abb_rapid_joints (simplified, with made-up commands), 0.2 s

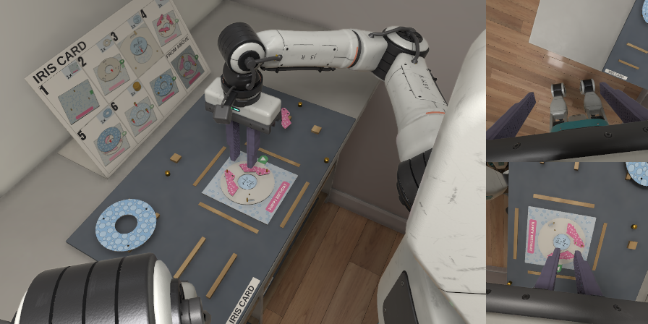R joints -44 80 59 119 -90 105 -40, 310 -465 75, 1 0 -100, 88 -48 1, 27. L joints 129 16 -91 93 -52 97 -101, 357 18 270, 0 0 -100, 0 -100 0, 128. Torso joints 293. Base. Camera 292 77 718, 2 -63 -77, -100 -1 -2
T_ROB_R: MoveAbsJ [-44.5,79.8,58.6,119.0,-90.0,105.0,-40.3], v10, fine, tool0;
T_ROB_R: g_MoveTo 27.4;
T_ROB_L: MoveAbsJ [128.7,15.8,-90.8,92.8,-52.1,97.4,-100.7], v10, fine, tool0;
T_ROB_L: g_MoveTo 128.0;
Set_torso [292.7];
Set_base [0.0,0.0,0.0];

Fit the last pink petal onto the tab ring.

T_ROB_R: MoveAbsJ [-42.9,75.9,60.1,117.6,-91.9,109.0,-23.6], v150, fine, tool0;
Set_base [-0.2,0.0,0.0];
